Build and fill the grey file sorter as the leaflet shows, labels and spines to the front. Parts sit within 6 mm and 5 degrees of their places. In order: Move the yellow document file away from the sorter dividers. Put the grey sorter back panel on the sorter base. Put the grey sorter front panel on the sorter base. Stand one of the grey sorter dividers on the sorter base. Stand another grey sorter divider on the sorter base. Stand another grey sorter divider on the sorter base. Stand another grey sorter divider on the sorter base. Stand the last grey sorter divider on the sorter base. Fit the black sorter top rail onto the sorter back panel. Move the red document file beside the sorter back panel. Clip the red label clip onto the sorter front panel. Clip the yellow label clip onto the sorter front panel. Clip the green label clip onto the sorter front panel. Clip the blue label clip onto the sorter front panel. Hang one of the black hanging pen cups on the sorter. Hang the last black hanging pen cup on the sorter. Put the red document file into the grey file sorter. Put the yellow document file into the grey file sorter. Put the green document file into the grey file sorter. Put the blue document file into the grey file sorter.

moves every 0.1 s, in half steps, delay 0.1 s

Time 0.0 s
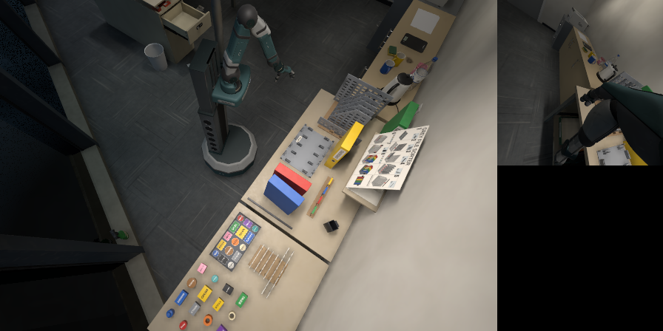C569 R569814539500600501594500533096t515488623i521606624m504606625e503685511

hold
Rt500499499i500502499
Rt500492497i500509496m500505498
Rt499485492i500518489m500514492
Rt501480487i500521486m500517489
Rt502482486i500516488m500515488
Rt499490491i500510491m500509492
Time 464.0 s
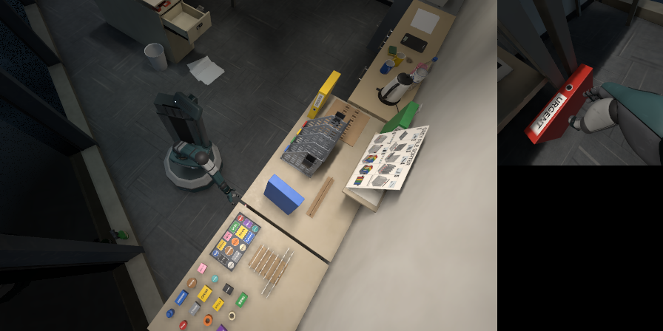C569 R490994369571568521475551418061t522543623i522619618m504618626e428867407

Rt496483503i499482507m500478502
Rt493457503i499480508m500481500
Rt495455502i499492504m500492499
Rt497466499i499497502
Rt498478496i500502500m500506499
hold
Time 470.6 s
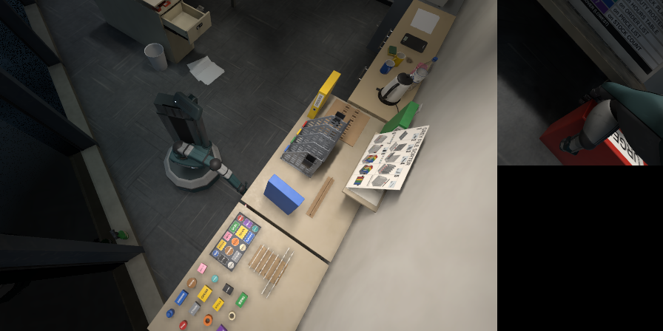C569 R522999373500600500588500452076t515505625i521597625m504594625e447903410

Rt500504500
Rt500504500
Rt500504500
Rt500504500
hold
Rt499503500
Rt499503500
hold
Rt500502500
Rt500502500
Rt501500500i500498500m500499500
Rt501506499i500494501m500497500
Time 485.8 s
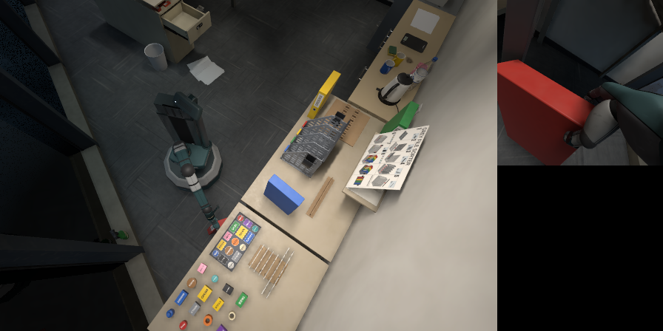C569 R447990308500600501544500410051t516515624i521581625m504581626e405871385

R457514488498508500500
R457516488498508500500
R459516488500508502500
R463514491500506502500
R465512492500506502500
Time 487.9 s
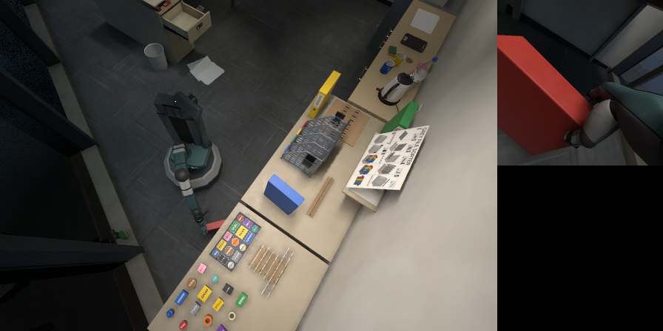C569 R422999304500600500530500404051t516515624i521581625m505581626e395876379

R499502508t500496500i500504500m500504500
R499500508t499488500i500510499m500510499
R501498506t499483500i500512500m500512500
Rt499483499i500508500
Rt499493500
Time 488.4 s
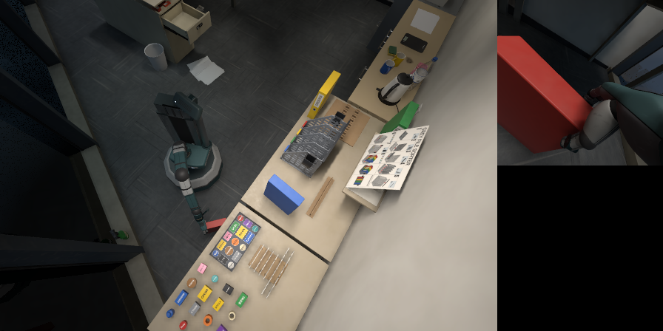C569 R422999306500600500530500404072t516504625i521591625m505590626e395875379

Rt500501500
hold
Rt500503500
hold
hold
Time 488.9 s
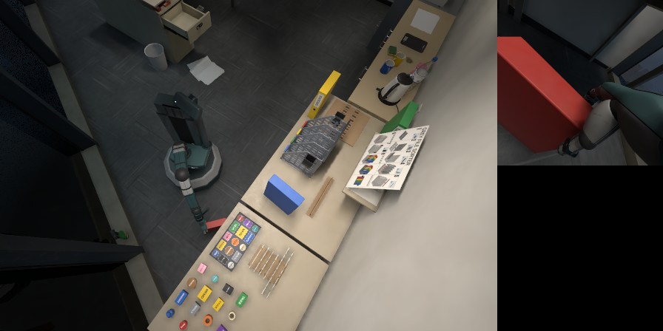C569 R422999306500600500530500404081t516499625i521595626m505595626e396875379

hold
hold
hold
hold
R508498503500498500500
R515496509500496500500
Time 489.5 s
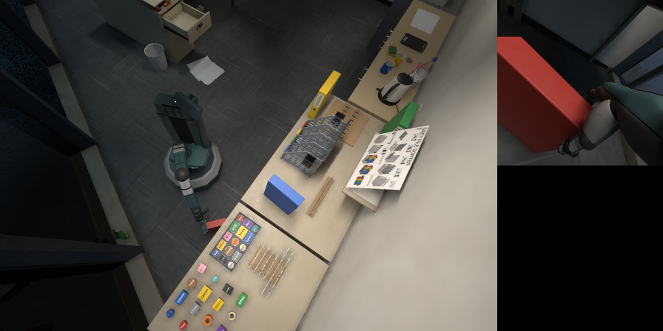C569 R422999306500600500530500405080t515499624i521595626m505595626e396875379

R523496510500496500500
R528496511500494500500
R533498510500494500500
R533498510500494500500
R535500510500494500500
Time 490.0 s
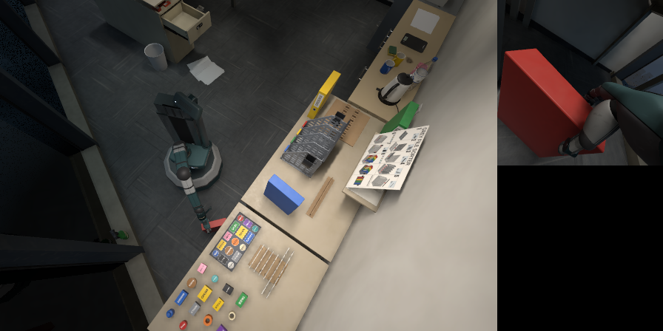C569 R428999308500600500534500406080t515499624i521595626m505595626e398874381

R535500510500494500500
R535500508500494500500
R533498508500494500500
R527500507500494500500
R519500506
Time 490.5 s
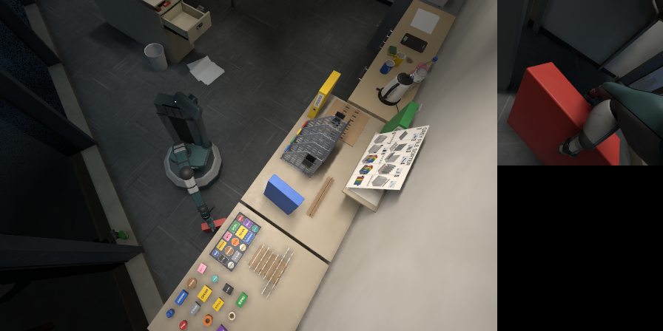C569 R437999311500600500539501408080t515499624i521595626m505595626e403874382

R511500504
hold
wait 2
Rt500505500i500495500m500496500
hold
Rt500505500m500496500
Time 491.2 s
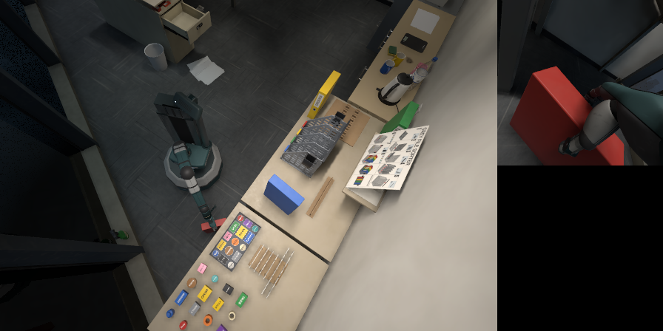C569 R440999311500600501541501409079t515500624i521594626m505594626e404875382

Rt500505500i500495500m500496500
Rt500505500m500495500
Ri500495500
Rt500504500i500495500m499495500
Rt500504500i500495500m499495500
Rt500504500i500501500m500495500
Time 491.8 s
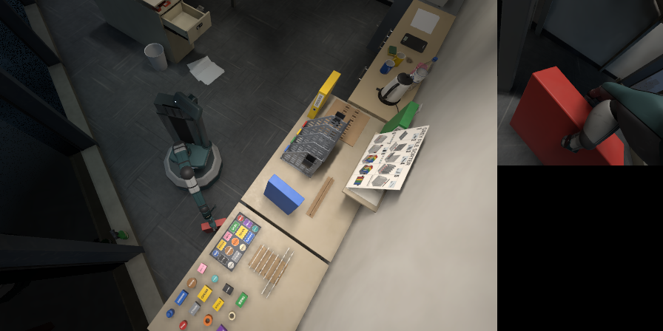C569 R440999311500600501541501409062t516509624i521585625m504586626e404875382

Rt500504500m500494500
Rt500504500m500494500
Rt500504500m500499500
Ri500497500m500498499
Rt500513499i499491500m500495499
Rt501520497i499485499m500491498
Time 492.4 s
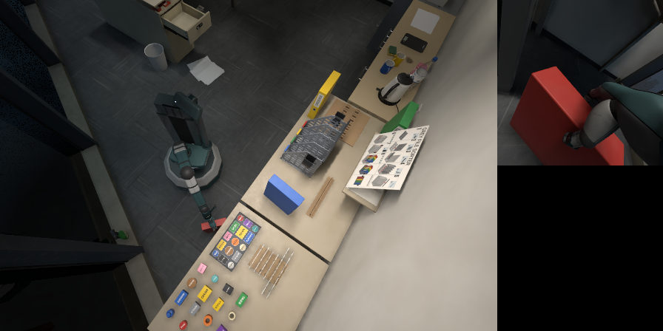C569 R440999311500600500541501409055t516514625i521585625m504581626e404875382

Rt501522496i499486499m500490498
Rt501524495i500485498m501488497
Ri500485498
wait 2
R500480500
R500460500
R500448498
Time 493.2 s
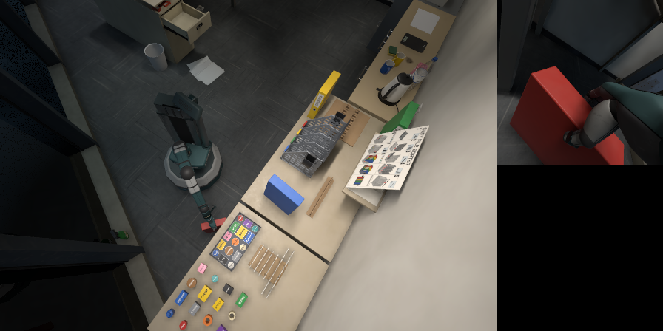C569 R440999312500600501541501409050t516515625i521582625m504580625e404874383

R500448498
R500466500
R502484500
hold
hold
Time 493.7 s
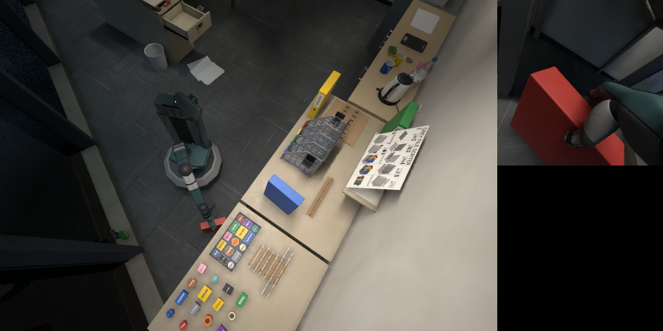C569 R439990311500600501541501409050t516515625i521582625m504580625e402868386

R499492506
R500486512498498500500
R501480518
R502474523500498500500
R501468529
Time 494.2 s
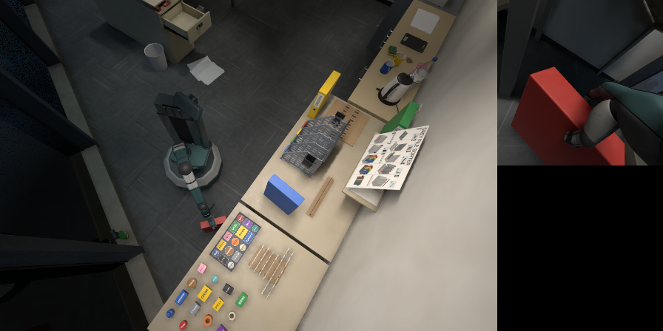C569 R440988314500600500542500409050t516515625i521582625m504580625e402865388

R502462535500496500500
R502456543500496500500
R501452549502496500500
R502446557502494500500
R503440562500494500500
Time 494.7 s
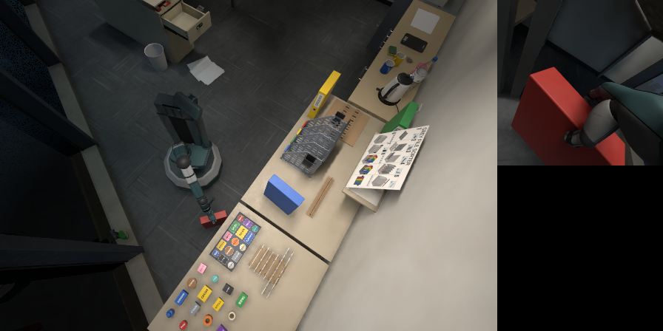C569 R440978324500600500544500410050t516515625i521582625m504580625e400855396

R503436562500494500500
R503434560502494500500
R508432558502492500500
R510430555500492500500
R514426547500492500500
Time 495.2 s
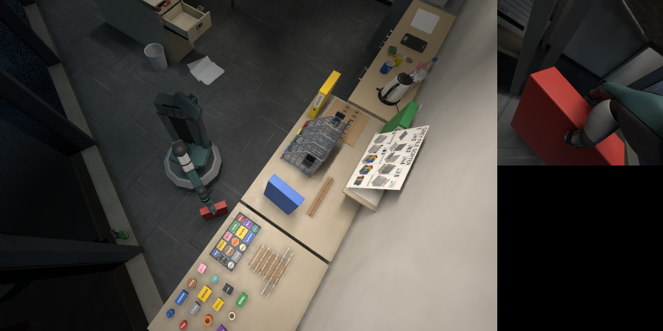C569 R440963338500600500549500413050t516515625i521582625m504580625e395842413

R517422542502492500500
R520420536502492500500
R521418532500492500500
R523418529500492500500
R524416527502492500500
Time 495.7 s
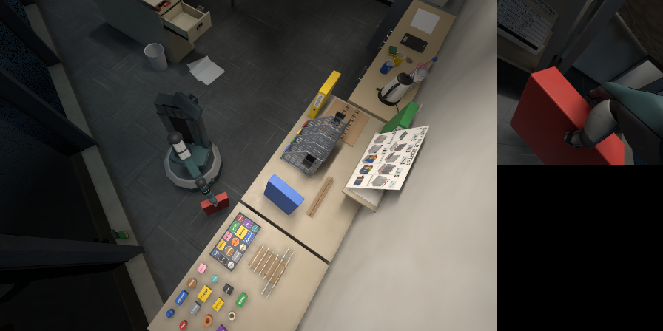C569 R445942350500600500556500417050t516515625i521582625m504580625e387834430

R526418527502492500500
R523418529500492498500
R522424526500494498500
R520430522500494500500
R519440520500494500500
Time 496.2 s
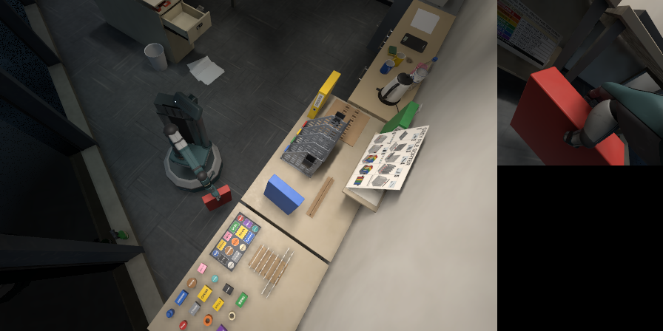C569 R450921357500600500561500421050t516515625i521582625m504579625e381831441

R515448519500494500500
R512456514
R510462512500498500500
R508472510500498500500
R507480507500498500500
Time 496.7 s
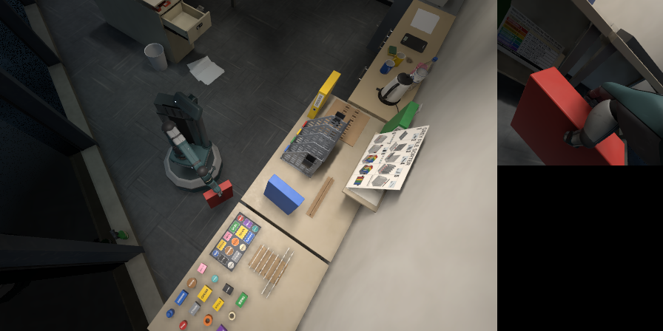C569 R454909361500600500565500424050t516515625i521582625m504579625e378831446

R503488505
hold
R500496500
hold
Rt502524495m499489498
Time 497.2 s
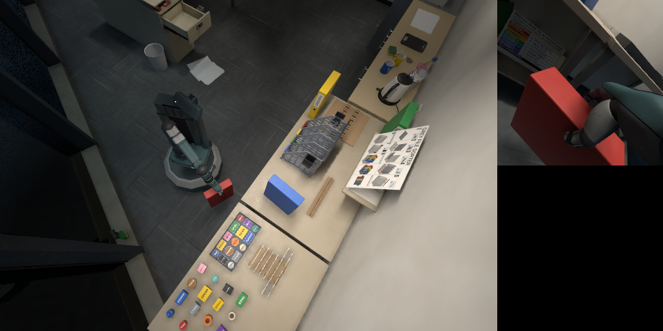C569 R454906362500600500565500424050t516515625i521582625m504579625e377831446

R500494500
R500488500e500490500
R500480502e500482500
R500474502e500474500
R500468500e500470500
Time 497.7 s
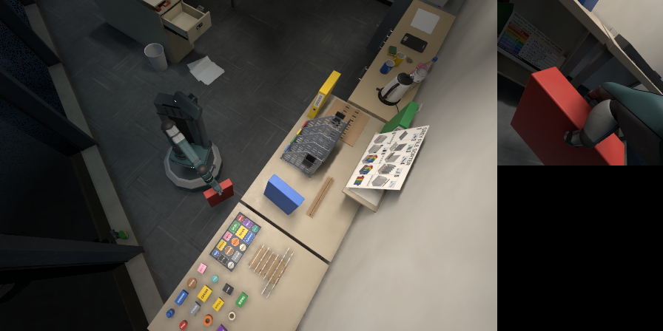C569 R455904362500600500565500424050t516515625i521582625m503579626e377829446

R500460500e500462500
R500454500e500458500
R500448500e498456502
R500444500e497458504
R500448502e497458504
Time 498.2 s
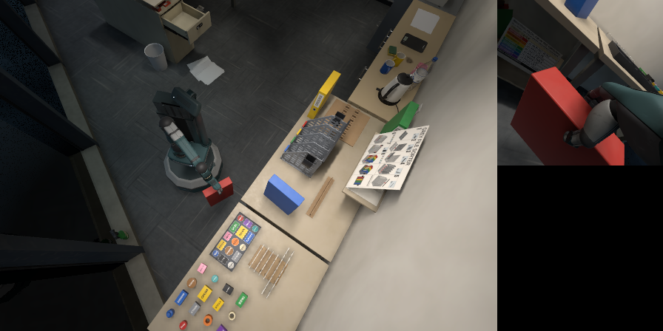C569 R455894362500600500565500424050t516515625i521582625m503579626e377819446

R500452502e498458502
R500454500e500458500
R500454500e500458500
R500454500e500458500
R500458500e500458500
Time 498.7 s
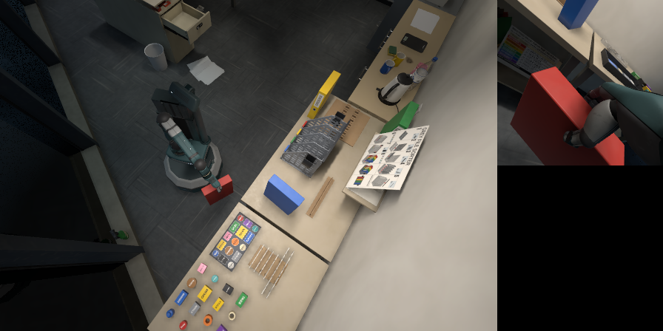C569 R455881362500600500565500424050t516515625i521582625m503579626e377807447

R500456500t500524495m501490498e500458500
R500456500e500458500
R500454500e500458502
R500456500e500458500
R500456502e500458500
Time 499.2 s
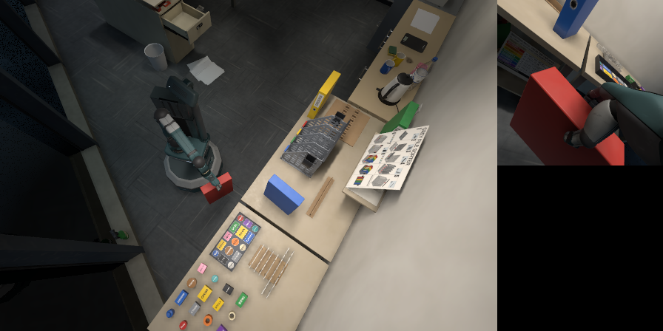C569 R455870362500600500565500424050t515515625i521582625m504580626e377796446

R500454502e500458502
R500454500e500458502
R498456500e500458500
R498456500e500458500
R500452502e500458502
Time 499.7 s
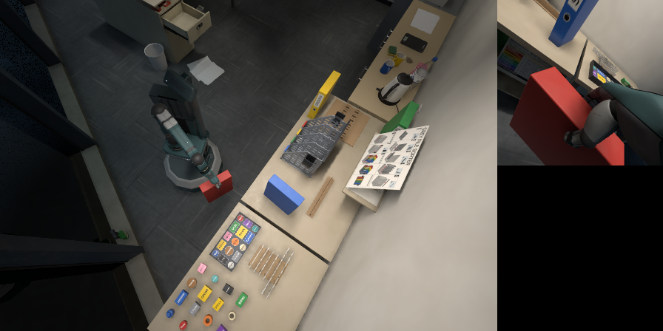C569 R455859362500600500565500424050t515515625i521582625m504580626e377785446

R500454500e500458500
R500456500e500458500
R500458500e500458500
R500454502e500458502
R500454502e500458500
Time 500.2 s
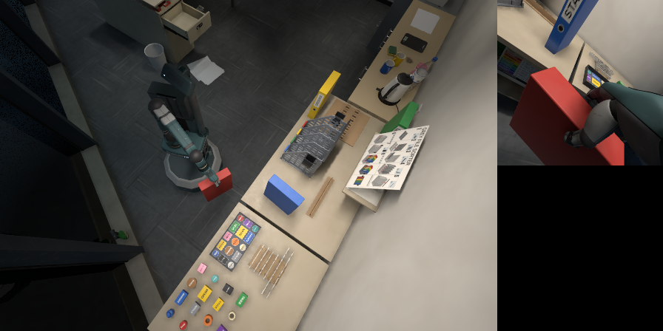C569 R455848362500600500565500424050t515515625i521582625m504580626e377774446

R500454500e500458500
R500456500e500458500
R500456500e500458500
R500454502e500458500
R500454500e500458500
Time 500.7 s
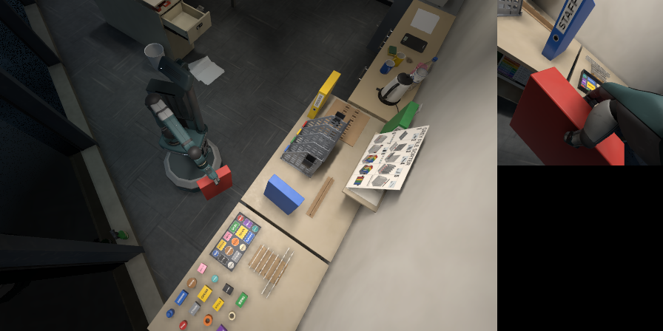C569 R455837362500600500565500424050t515515625i521582625m504580626e377763446

R500452500e500458502
R500456500e500458500
R500456502t502524495e500458502
R498456502e500458500
R498454500e500458500
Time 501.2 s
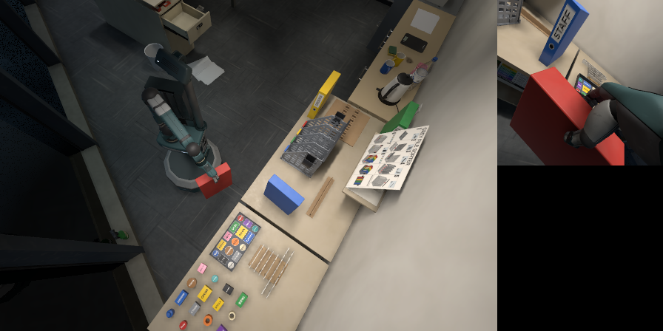C569 R455826362500600500565500424050t515515625i521582625m504580626e377751446

R500454500e500458500
R500454500e500458500
R500456502e500458500
R500462502e500458500
R500470500e502460498
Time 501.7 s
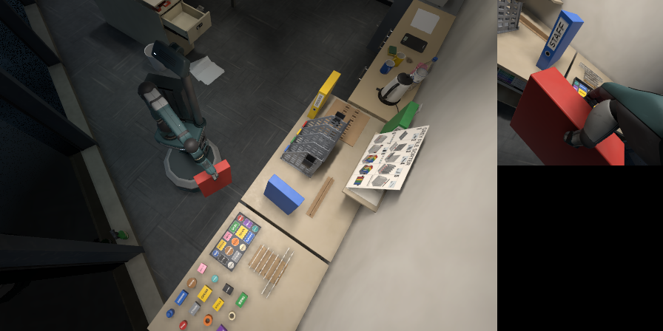C569 R455814362500600500565500424050t515515625i521582625m504580626e377740446

R500476500e502472498
R500482500e500484500
hold
hold
hold
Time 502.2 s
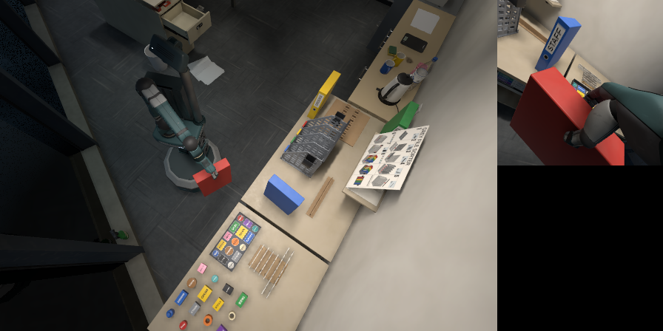C569 R455809362500600500565500424050t515515625i521582625m504580626e377734446

hold
R498494502
R498490502
R500484502e500488500
R500478500e500478498
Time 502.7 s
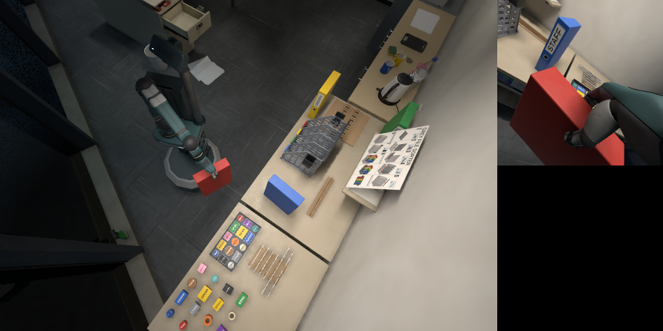C569 R454809362500600500565500424050t515515625i521582625m504580626e377734446

R500474500e500472498
R500468500e500468500
R500458502e500462500
R500452502e500458502
R500446500e498458502
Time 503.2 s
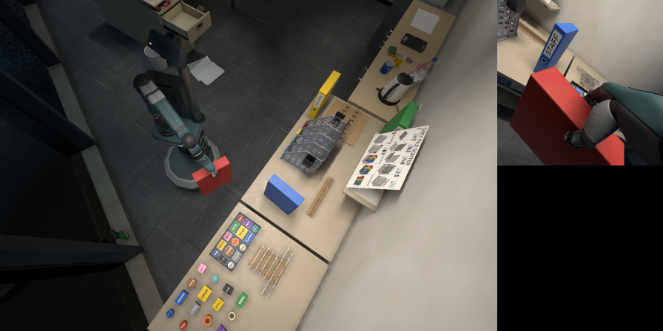C569 R455802362500600500565500424050t515515625i521582625m504580626e377726446

R500444500e498458502
R498448500e498458502
R498454502e500458502
R500454500e500458500
R500454500e500458500
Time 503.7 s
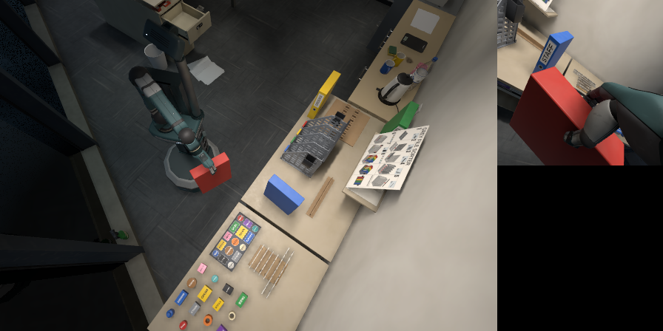C569 R454790362500600500565500424050t515515625i521582625m504580626e377715447

R500454500e500458500
R500456502e500458500
R500456502e500458500
R500456500e500458500
R500454500e500458500
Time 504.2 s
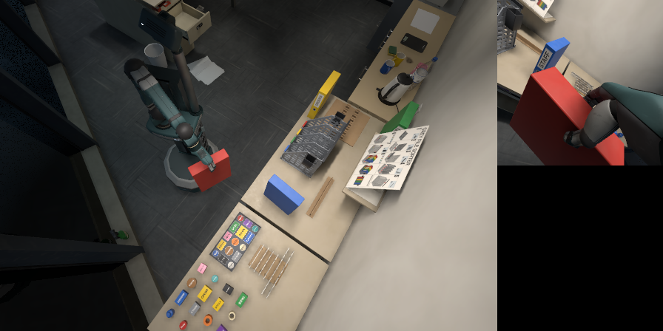C569 R455778362500600500565500424050t515515625i521582625m504580626e377703447

R500454500e500458500
R500456502e500458502
R500454502e500458502
R498454502t503524495e500458502
R498454500e500458500
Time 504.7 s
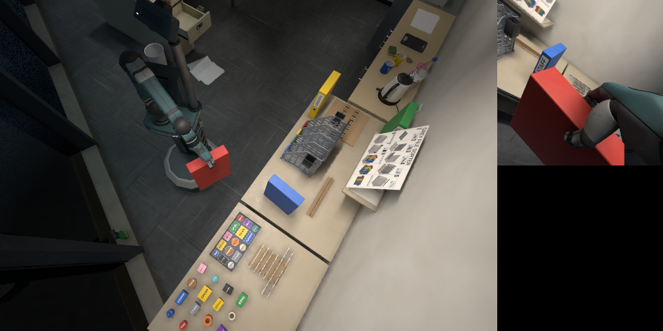C569 R455766362500600500565500424050t515515625i521582625m504580626e377692446

R500456500e500458500
R500456500e500458500
R500454502e500458502
R500454502e500458502
R500456502e500458500
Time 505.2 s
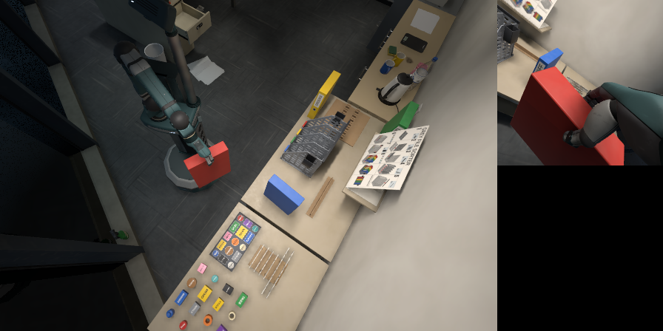C569 R455755362500600500565500424050t516515625i521582625m504579626e377681447

R500454500e500458500
R500454500e500458500
R500454500e500458500
R498456502e500458500
R498456502e500458500
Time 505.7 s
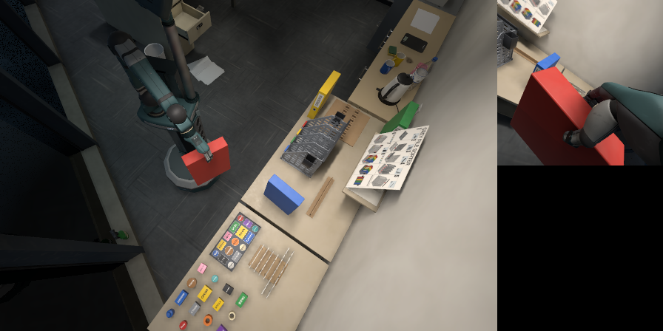C569 R455744362500600500565500424050t516515625i521582625m504579626e377670446

R500454500e500458500
R500454500e500458500
R500454502t500524495e500458500
R500456502e500458500
R500456502e500458500
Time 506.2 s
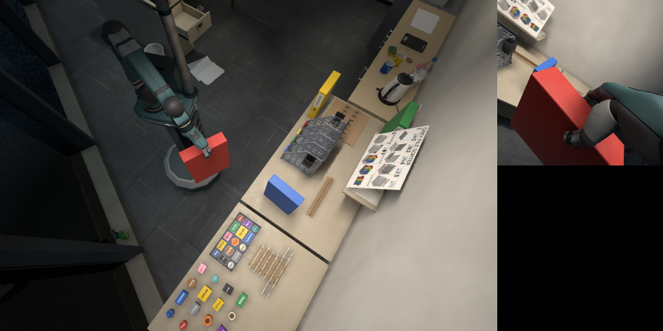C569 R455733362500600500565500424050t516515625i521582625m504579626e377658447

R500454500e500458500
R500452500e500458500
R498454500e500458502
R498456502e500458500
R500458502e500458500
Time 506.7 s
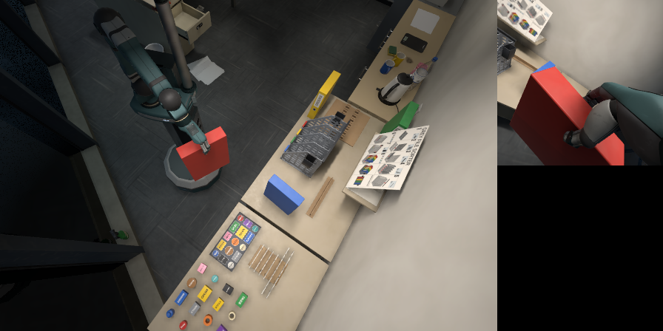C569 R455721362500600500565500424050t516515625i521582625m504579626e377647446

R500462502e500458498
R500470500e502462498
R500478500e500474498
R500484500e500486500
hold
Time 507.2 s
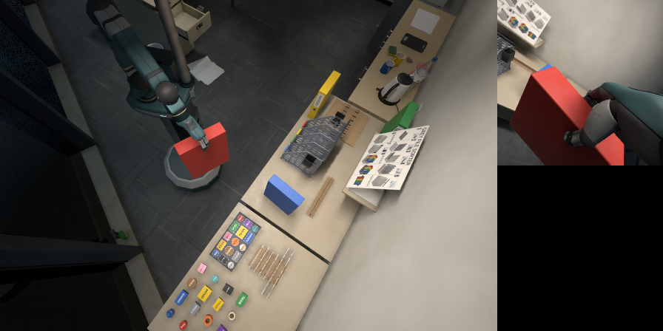C569 R455714362500600500565500424050t515515625i521582625m504579626e377637446

R498492502
hold
hold
hold
hold
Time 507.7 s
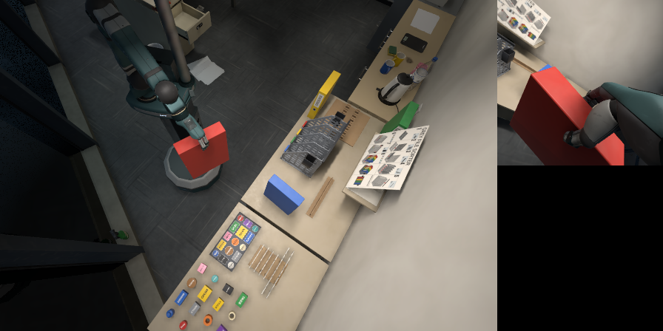C569 R454712362500600500565500424050t515515625i521582625m504579626e377637446

B499500497
B496500492
R500496502 B492500485
B488500478
R500496502 B485500472
B482501465
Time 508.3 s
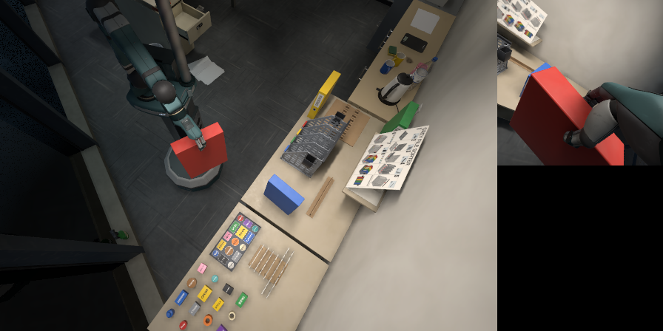C569 R452712362500600500563500422050t515515625i521582625m504579626e377637449

R498496500 B478501458
B475501453
B472501448
B470502443
B467502438
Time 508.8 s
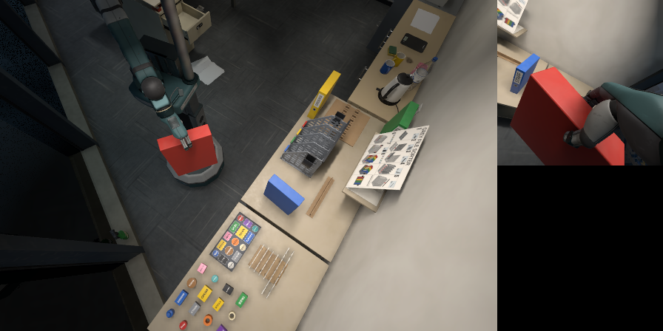C569 R439712362500600500551500414050t515515625i521582625m504579626e378637461

R498496500 B464502433
B462502429
B460503425
B459503421
B458503420
